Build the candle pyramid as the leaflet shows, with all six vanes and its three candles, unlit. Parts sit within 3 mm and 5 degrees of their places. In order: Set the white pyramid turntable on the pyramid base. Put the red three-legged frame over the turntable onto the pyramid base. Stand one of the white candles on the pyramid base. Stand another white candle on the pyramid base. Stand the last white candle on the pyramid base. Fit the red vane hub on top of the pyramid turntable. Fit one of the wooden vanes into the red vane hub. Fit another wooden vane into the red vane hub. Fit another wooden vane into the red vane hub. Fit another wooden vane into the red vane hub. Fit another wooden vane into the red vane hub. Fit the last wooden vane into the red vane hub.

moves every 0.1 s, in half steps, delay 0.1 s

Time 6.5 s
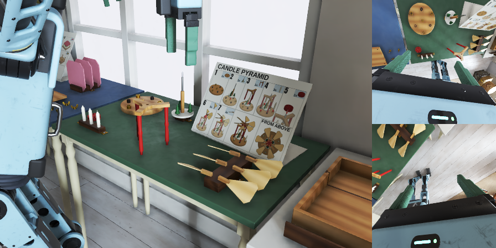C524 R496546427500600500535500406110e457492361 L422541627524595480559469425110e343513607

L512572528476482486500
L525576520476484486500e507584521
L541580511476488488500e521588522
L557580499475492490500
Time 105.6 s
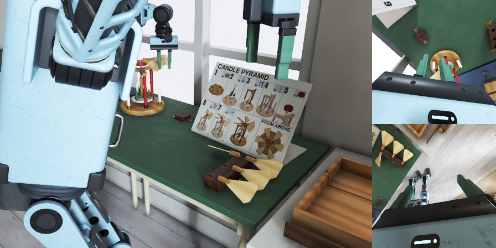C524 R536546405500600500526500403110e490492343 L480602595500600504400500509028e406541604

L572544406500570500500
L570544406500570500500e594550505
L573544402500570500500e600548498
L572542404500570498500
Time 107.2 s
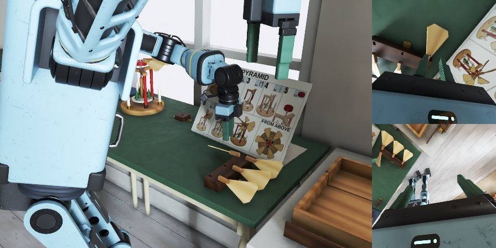C524 R536546405500600500526500403110e490492343 L537640512504600497556500583028e483574568

L515538482498514498500
L505532497500504500500
L500522502
L500514500
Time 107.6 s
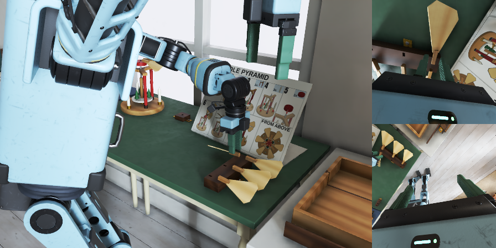C524 R536546405500600500526500403110e490493343 L540647508504600496564500576028e484577564

hold
hold
hold
L498504502500500498500
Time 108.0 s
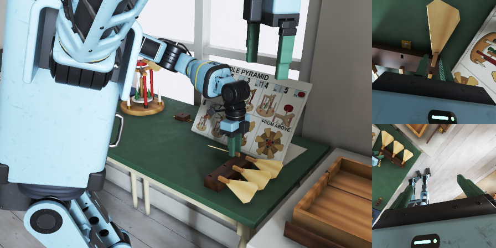C524 R536546405500600500526500403110e490493343 L540648508504600496564500577028e484578563

L497508504498500498472
hold
hold
L500500500
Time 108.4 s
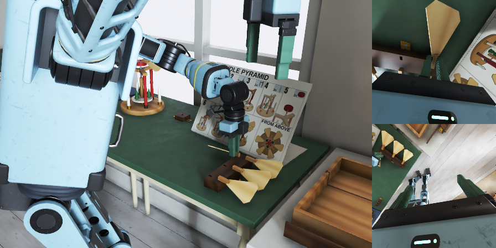C524 R536546405500600500526500403110e490493343 L540650508505600495564500577010e483578564

hold
hold
L498480502
L495460507500496498500
L480456525500488500500
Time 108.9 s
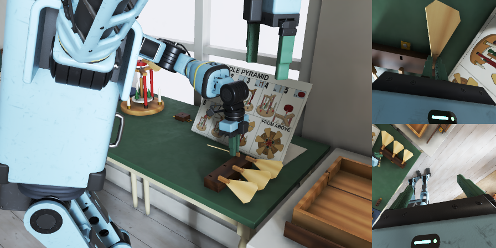C524 R536546405500600500526500403110e490493343 L540647509505600496564500577009e483576566

L462464545500478502500
L447462564500468502500
L437458577500460500500
L429456586500456500500
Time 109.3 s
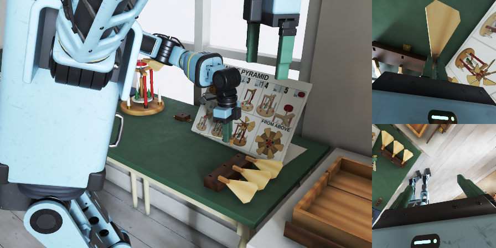C524 R536546405500600500526500403110e490493343 L531638520506600497548500588009e473573580

L427454589500456502500
L427452589499456504500e416460567
L426452591501454504500e409454562
L427452589502454502500
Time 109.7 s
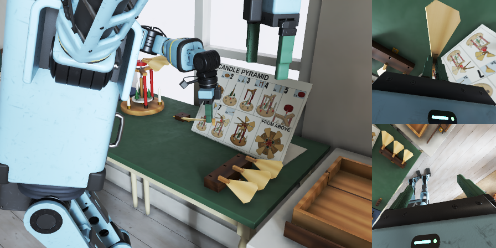C524 R536546405500600500526500403110e490493343 L516627540506600499516500599009e454565595

L424450591500454502500
L424454591500454502500
L426452591500454502500
L425452589500454502500
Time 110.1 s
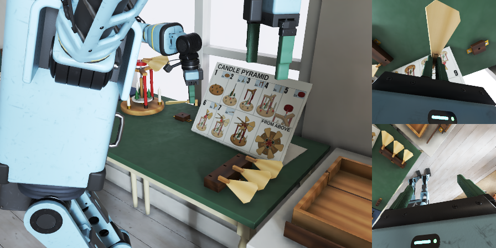C524 R536546405500600500526500403110e490493343 L500617560505600501481500598009e431554604

L427452587500456502500
L425452589500456502500
L424452591500454502500
L427452589500454502500
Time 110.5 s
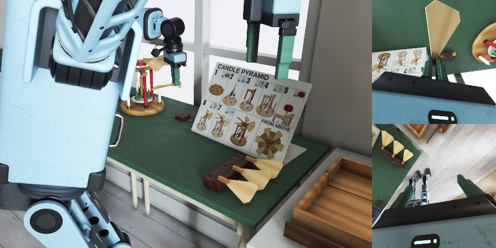C524 R536546405500600500526500403110e490492343 L484606580504600502449500586009e407542605

L427452589500454500500
L425450589500454500500e418464468
L425452589500456502500
L427452589500456502500
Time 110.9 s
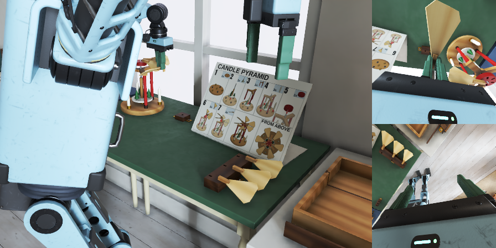C524 R536546405500600500526500403110e490493343 L469596600503600503423500563009e388533599

L427450589500454500500
L425452589500454500500
L427456587500456502500e469492481
L437476577500462502500
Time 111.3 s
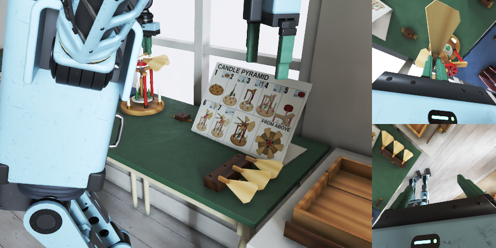C524 R536546405500600500526500403110e490493343 L453585620501600503406500534009e379529593

L450504561500470500500
L470536534500482500500
L490552513
L500550502
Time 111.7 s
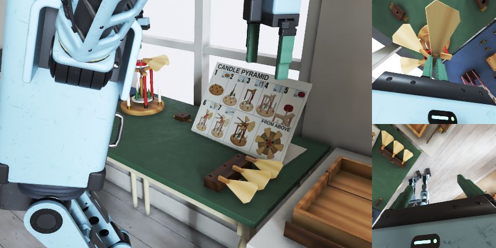C524 R536546405500600500526500403110e490492343 L444588631501600502401501515009e377528592

L502538500
L502522498
L500512498
hold
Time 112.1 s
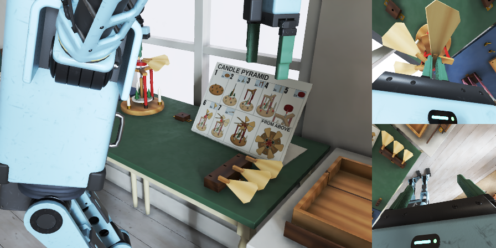C524 R536546405500600500526500403110e490492343 L445595631501600503401500515009e377529592

hold
L502500500
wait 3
L500502500500500502500
L500504498498500502500
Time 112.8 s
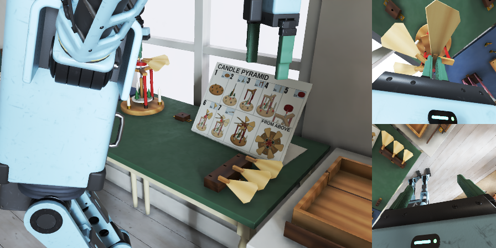C524 R536546405500600500526500403110e490492343 L445596631501600503401500515009e378529592

L500508498496500501500
L500510500
L500510500
L500510500
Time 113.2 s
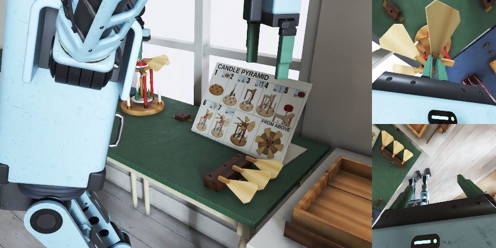C524 R536546405500600500526500403110e490492343 L445597631500600501401500515009e379529593

L500510500
L500510500
L500508500
L500508500
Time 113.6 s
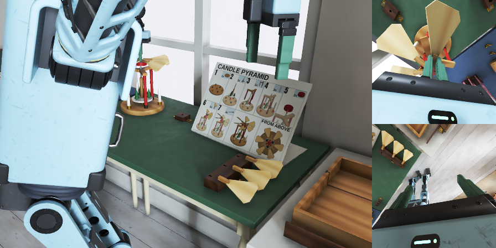C524 R536546405500600500526500403110e490492343 L445599631500600501401500515009e379529593

L500510500
L500510500
L500506500
L500500500
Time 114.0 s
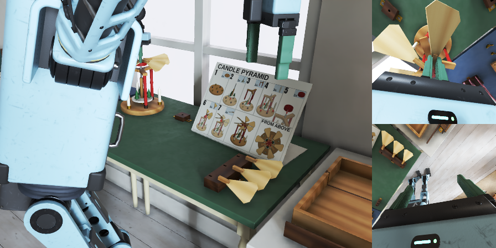C524 R536546405500600500526500403110e490492343 L445601631500600501401500515009e379529593

hold
hold
hold
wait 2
L500500500500500500511
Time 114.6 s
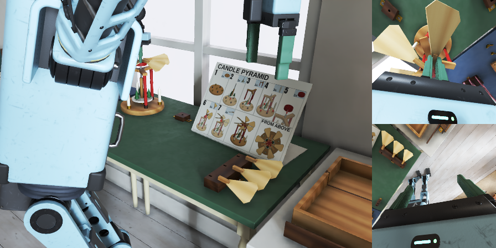C524 R536546405500600500526500403110e490492343 L445601631500600501401500515009e379529593

hold
hold
hold
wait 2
L500480500
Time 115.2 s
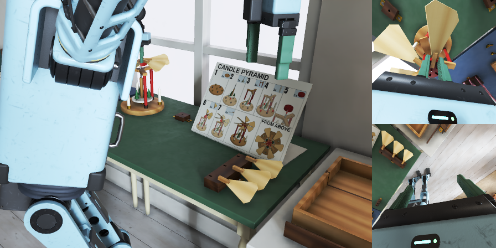C524 R536546405500600500526500403110e490492343 L445601631500600501401500515020e379529593

L503460496500500500508
L513460484500496500500
L526470468500492500500
L545480447500488500500
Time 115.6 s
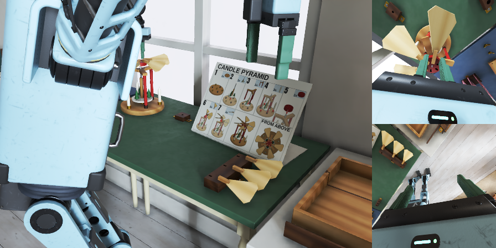C524 R536546405500600500526500403110e490492343 L446594628500600501401500513028e379528593

L562490431500484500500
L574492417500480500500
L580492408500478500500
L581492404500476500500
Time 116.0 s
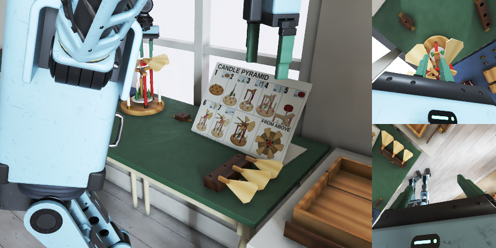C524 R536546405500600500526500403110e490492343 L460591612499600501400499500028e386530597

L581492404500476500500
L581494402500476500500
L579500401500476500500
L575508401500476498500
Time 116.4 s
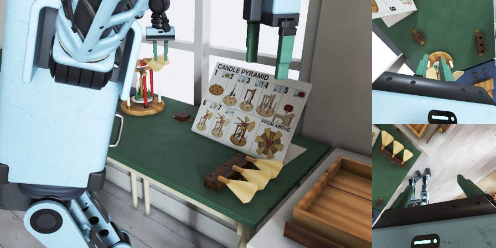C524 R536546405500600500526500403110e490492343 L477589590499600502402499483028e404539604

L573514398500476498500e611550516
L569522398500476500500e618544507
L568528396500474500500
L561536397500474500500
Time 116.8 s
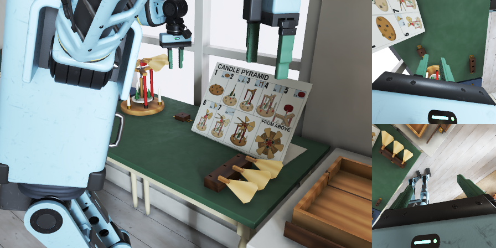C524 R536546405500600500526500403110e490492343 L492593567499600503406500465028e430549605

L558542394500476500500
L553548397500476500500
L549554399500476500500
L545562398500476500500
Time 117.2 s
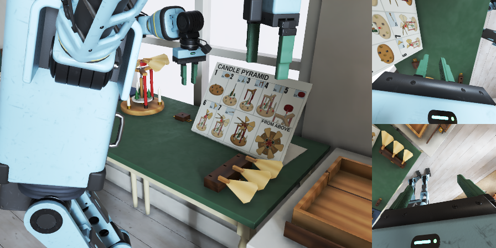C524 R536546405500600500526500403110e490492343 L503603544498600503414500448028e454561597

L543564400500476500500e589548439
L540564401500476500500e580544434
L540564401500478500500
L541566399500478500500
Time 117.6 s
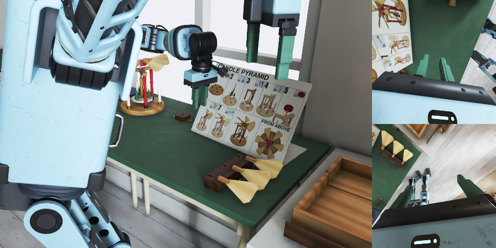C524 R536546405501600500526500403110e490492343 L512617522496600503425499434028e472571581

L540566401500478500500
L537560411500480500500
L531552422500482498500
L524540439500484498500
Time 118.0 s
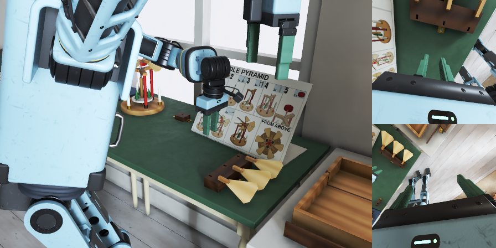C524 R536546405500600500526500403110e490492343 L519630501495600503436499423028e483580563

L520530455500488500500
L512516476
hold
L500500502
